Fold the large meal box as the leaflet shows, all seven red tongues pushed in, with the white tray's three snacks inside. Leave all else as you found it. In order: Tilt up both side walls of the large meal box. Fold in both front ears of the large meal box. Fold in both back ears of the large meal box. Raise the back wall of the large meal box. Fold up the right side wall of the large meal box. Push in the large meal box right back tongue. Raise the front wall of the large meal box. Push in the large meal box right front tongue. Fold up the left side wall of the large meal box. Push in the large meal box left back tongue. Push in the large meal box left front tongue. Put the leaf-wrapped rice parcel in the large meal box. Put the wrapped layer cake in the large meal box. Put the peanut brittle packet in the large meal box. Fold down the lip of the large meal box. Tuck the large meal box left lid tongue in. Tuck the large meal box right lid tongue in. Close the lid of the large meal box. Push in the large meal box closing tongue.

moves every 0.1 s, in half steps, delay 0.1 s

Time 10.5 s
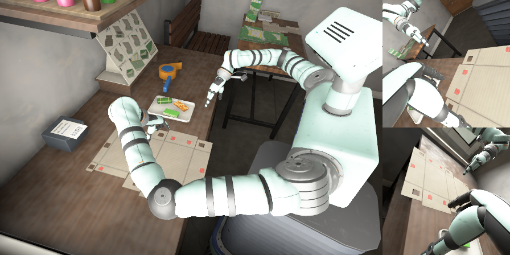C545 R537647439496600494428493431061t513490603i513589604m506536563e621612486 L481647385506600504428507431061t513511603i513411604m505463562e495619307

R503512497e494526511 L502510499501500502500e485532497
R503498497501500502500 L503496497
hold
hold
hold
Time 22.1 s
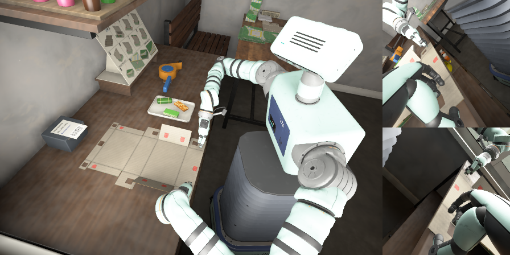C545 R526678404498600493474493404028t513511590i513567592m505536562e553634499 L508678337502600507474507404029t513489590i513433592m505463563e554641266

R500504494 L504504507
R499500493 L505502509
R499500490 L505502509
R498500491 L504502507
R499500493 L502500506
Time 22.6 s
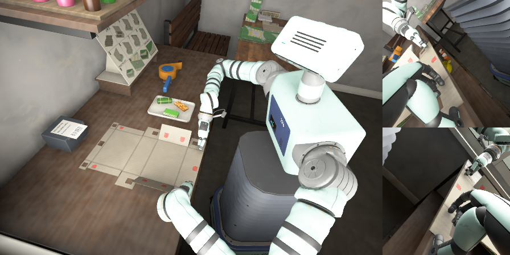C545 R526679402498600494474493404029t513510591i513567592m505536562e552635498 L509679339502600506474507404029t513490591i513433592m505463563e554641267

R499498496497500500500 L502498506t500499500
R500492497491500502500 L503494503509500498500
R502486499485500505500 L503486500517500496500t499497500
R503480500480500504500t499503499 L503480500519500494500t499497499
R503478500478500505500 L503478500520500496500t499496499
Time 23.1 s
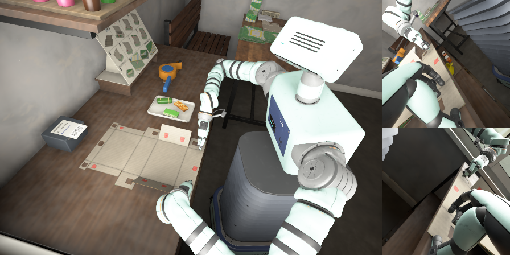C545 R526677402496599486474486404030t514509591i513567592m505536562e556635500 L509677339504599514474515405031t513491591i513433592m505463563e555642266

R502480499485500505500t499504499e518504508 L503480503513500497500
R500482497 L505482506
R495484504500494500500 L512484511502494499500t500496499
R489486512500486500500 L520486517502486499500t500496498
R485486516500482500500t499502499 L527486522503482500500
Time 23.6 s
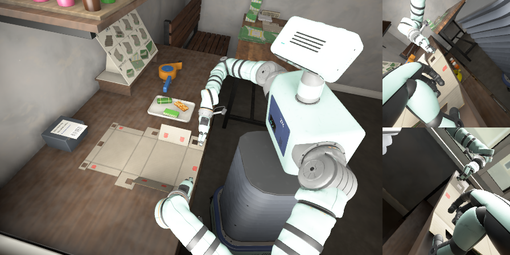C545 R525673403495598479478478405028t513511591i513567592m505536562e557631503 L510673340505598521478522405029t513489591i513433592m505463563e557642264

R480486520500480500500 L531486526503480500500
R477486520498478501500 L530488529500478500500
R477488517497478500500 L528488529500478500500t500499499
R481488514499482498500 L522488529502482499500
R485488510500484500500 L519490526502486499500t500501500
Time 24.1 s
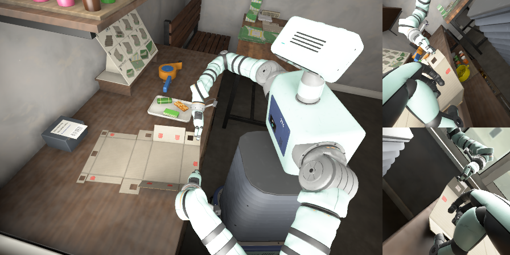C545 R520670408499597478496478403027t512512590i513567592m505536562e555626503 L517670347501598522496522402026t513487590i513433592m505463563e562642262

R491492505t501501500 L513494515503490500500
Rt501500500 L505496506
L503498503500500500500t500501500
hold
hold
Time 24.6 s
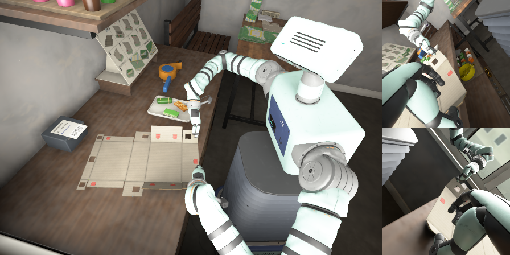C545 R518669409500597478501478403027t513512590i513567592m505536562e554626503 L519669349500597522502522403028t512488590i513433592m505463563e563642262

Rt500499500 Lt501500500
R502492493 L501492507t501500500
R503482482503500500500 L502482517497500500500
R504476470506500500500 L502478530494500500500
R501478462508500501500t501500500 L501478538493500501500
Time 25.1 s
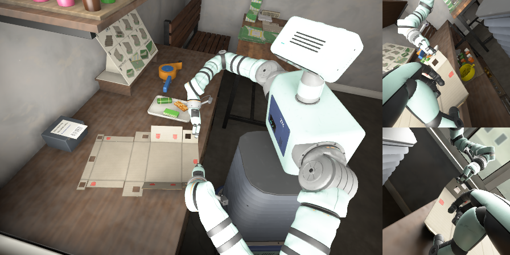C545 R518667407500598479501479402028t513511590i513567592m505536562e550625501 L519667352500598521502521402029t513489590i513433592m505463563e558641263

R502482456 L501482544
R504490452500500500500 L501490550
R503502458489500499500 L500502543510500499500
R499516474476500500500 L498516525524500500500
R500526487474500501500 L499526514525500502500
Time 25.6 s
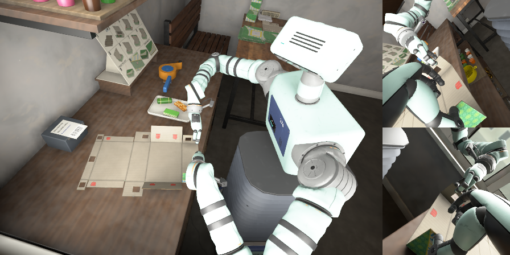C545 R518665395501597477502477403028t514511590i513567592m505536562e545630495 L518665363500597523502523403028t513489590i513433592m505463563e554646270

R502530490483500502500 L501532510517500501500
R502532490490500501500 L501530510510500502500e523540517
R501528492t499500500 L501528510
R501524492 L502524509
R502522490 L502522509
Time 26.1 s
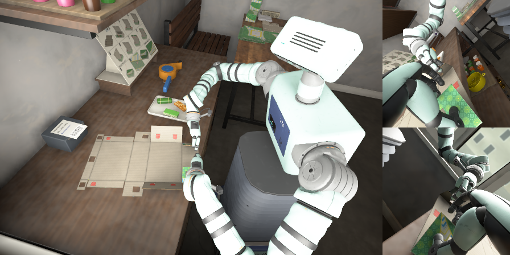C545 R517673392501594466502466406028t513511590i513567592m505536562e548639493 L518674367499594534501534406028t513489590i513433592m505463563e559655273

R503514492 L501514507t499501500
R503504495 L501504504
R502492496 L501494504
R500478494 L500480506
R500462494 L500460506502500499500
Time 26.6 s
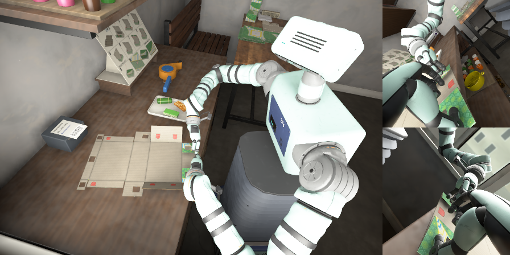C545 R518675390501594466502466406028t512511590i513567592m505536562e547639492 L518675368499594534501534406029t513489591i513433592m505463563e558655274

R503448497 L503448503
R498446494503500500500 L508442501497500500500t501500500
R485448486507500499500 L515438495490500501500
R468472475513500500500 L523454490482500500500
R450508464520500501500 L534484484473500499500
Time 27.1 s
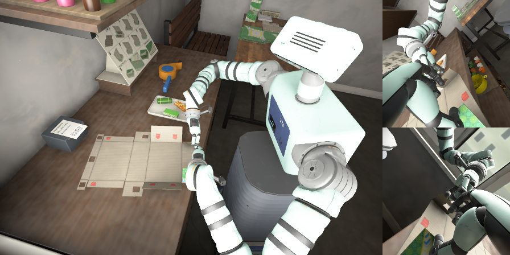C545 R515663388501595470502470405028t512511590i513567592m505536562e539631489 L520661368499596529501529404029t513490591i513433592m505463563e551644271

R441532456525500502500 L537508481470500499500
R437538454528500502500 L532522485475500498500
R438540456527500503500 L523532490482500497500
R440540454527502503500 L512542495e511524506
R454530465521502503500 L504536499
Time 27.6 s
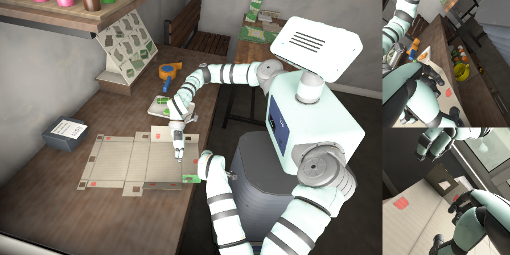C545 R498673377501600493502493400028t512511590i513567592m505536562e524630466 L527667363500600507502507400029t513490591i513433592m505463563e550641270

R478512484
L504500502
L504496505498500501500
hold
hold
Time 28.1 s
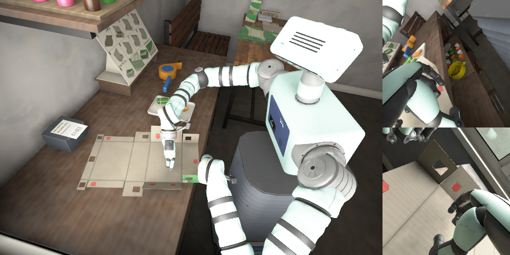C545 R493676374500600500502500400028t512511590i513567592m505536562e523629462 L528671363500600507502507400029t513490591i513433592m505463563e550643270

L502498499
L500498500
R501508502 L493496501
R501516502 L484496500
R500514500 L482494500
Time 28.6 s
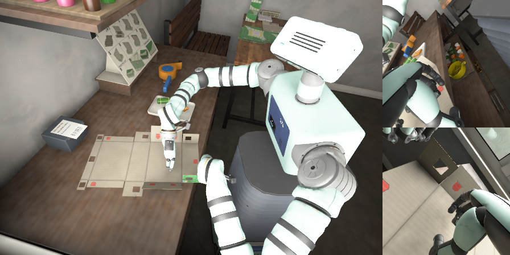C545 R493678374500600500502500400028t512511590i513567592m505536562e523631462 L526670363500600507502507400029t513490591i513433592m505463563e550642271

R500508500 L484488500
L482474500
L473462499t499499500
R501502502t501500500 L466460500
L460462500
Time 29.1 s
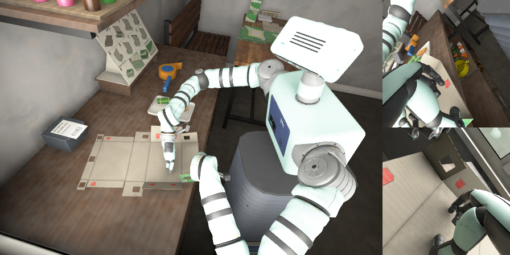C545 R493679374500600500502500400028t512511590i513567591m505536562e523631462 L520665363500600507502507400029t514489591i513433592m505463563e545637272

Ri499501500 L456470501
L457476500
L472484498
L489490499
L503486500
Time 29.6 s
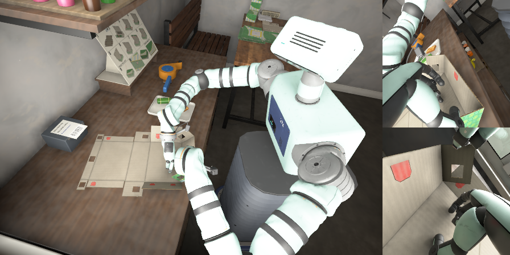C545 R493679374500600500502500400028t513512590i513567591m505536562e523631462 L510659363500600507502507400028t513489591i513433592m505463563e541633274

Ri499501501 L506478498t498500500
Rt501499500 L485472479
R500494503 L458470460
R489464512 L437482446t501500500
R471430525 L428498441e500500500
